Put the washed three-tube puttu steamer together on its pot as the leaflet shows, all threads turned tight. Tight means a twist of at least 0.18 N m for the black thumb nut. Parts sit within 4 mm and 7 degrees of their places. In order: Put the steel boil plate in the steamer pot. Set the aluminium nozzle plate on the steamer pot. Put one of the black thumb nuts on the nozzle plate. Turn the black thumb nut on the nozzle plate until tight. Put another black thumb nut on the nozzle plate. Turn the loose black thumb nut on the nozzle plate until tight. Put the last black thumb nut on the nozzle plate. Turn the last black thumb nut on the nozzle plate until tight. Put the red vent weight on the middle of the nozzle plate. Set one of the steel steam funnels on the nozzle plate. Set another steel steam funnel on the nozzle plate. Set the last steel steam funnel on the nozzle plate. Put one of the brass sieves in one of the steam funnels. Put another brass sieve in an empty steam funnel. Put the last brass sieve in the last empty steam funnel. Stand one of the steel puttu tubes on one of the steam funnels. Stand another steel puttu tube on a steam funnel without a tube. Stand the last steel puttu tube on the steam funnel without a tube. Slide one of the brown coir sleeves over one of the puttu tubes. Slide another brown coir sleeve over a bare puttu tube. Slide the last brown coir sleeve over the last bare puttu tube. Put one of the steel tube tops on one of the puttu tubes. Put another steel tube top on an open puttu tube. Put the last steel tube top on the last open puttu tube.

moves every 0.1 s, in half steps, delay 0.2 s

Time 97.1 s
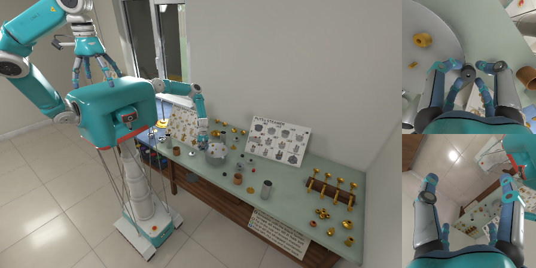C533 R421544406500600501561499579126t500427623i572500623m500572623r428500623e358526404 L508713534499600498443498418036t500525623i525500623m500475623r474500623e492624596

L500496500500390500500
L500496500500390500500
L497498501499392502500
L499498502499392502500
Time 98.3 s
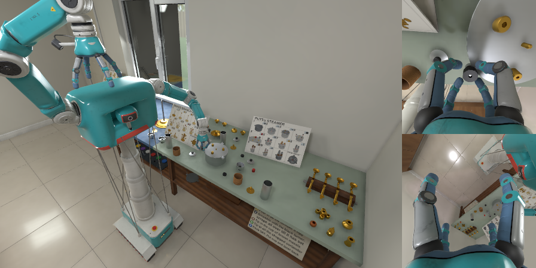C533 R421544406500600501561499579126t500427623i572500623m500572623r428500623e358526404 L508712534501600500596499528036t500525623i525500623m500475623r474500623e482639599

L500498500500392500500
L499498502500396500500
L499498502500420500500
L499498502500448500500
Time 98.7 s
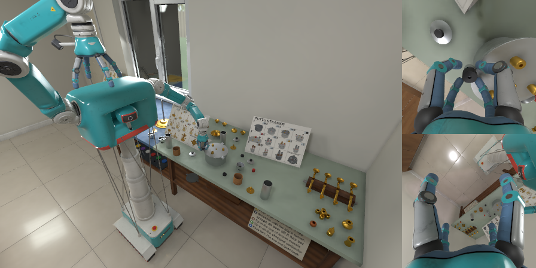C533 R421544406500600501561499579126t500427623i572500623m500572623r428500623e358526404 L508712534500600501545499589036t500525623i525500623m500475623r474500623e476647598

L500498500500474500500
hold
hold
hold
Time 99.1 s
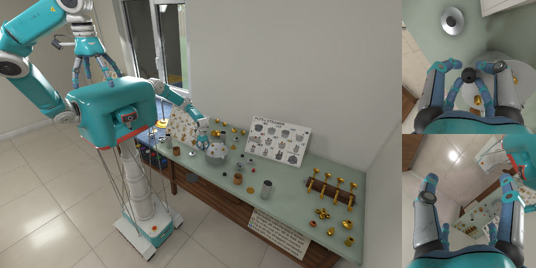C533 R421544406500600501561499579126t500427623i572500623m500572623r428500623e358526404 L508713534500600501512499599036t500525623i525500623m500475623r474500623e473651597

L501496498t500496500i496500500m500504500r504500500
L503496495t500495500i495500500m500505500r505500500
L501496494t500495500i495500500m500505500r505500500
Lt500495500i495500500m500505500r505500500
L500496500t500495500i495500500m500505500r505500500
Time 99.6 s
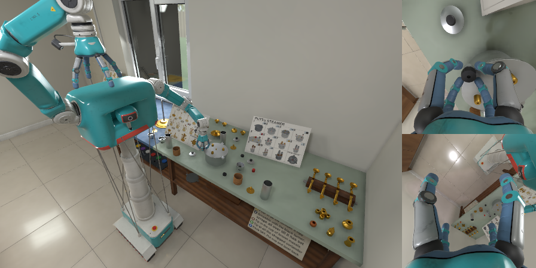C533 R421544406500600501561499579126t500427623i572500623m500572623r428500623e358526404 L508712533500600501512499599031t500522623i523500623m500477623r477500623e473651596

L500496500498508499500t500501500i495500500m500505500r505500500
L501498498498546499500t500501500i495500500m500505500r506500500
L501498498500586500500t500498499i498500499m500502499r502500499
L500498500500604500500t500490496i490500495m500509495r509500495
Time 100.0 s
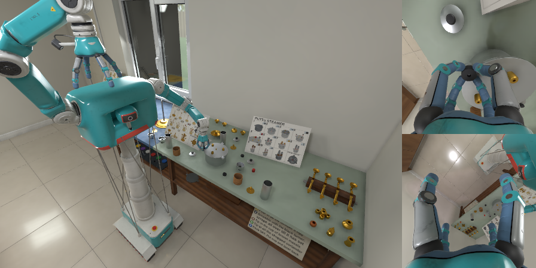C533 R421544406500600501561499579126t500427623i572500623m500572623r428500623e358526404 L508712533500600500515500599023t500519624i519500624m500482624r482500624e473651596

L500498500500608500500t500485493i481500489m500516490r517500490
L500498500501608498500i480500490m500517491
L501496498501608498500t500485493i479500489m500518490r518500490
L501496498500608500500t500484492i477500487m500520489r520500489
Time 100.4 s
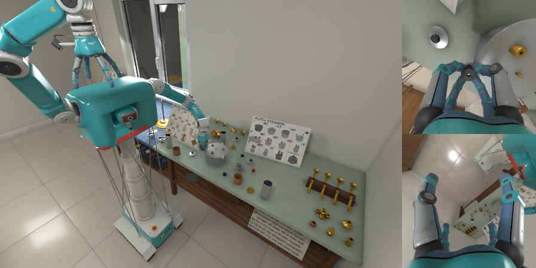C533 R421544406500600501561499579126t500427623i572500623m500572623r428500623e358526404 L508712533500600500577500564020t500518623i518500623m500484623r484500623e479644598

L501496498498608499500i476500486m500521487r520500488
L503496499498608499500m500521488
L503496499500610500500
L503496499501610498500
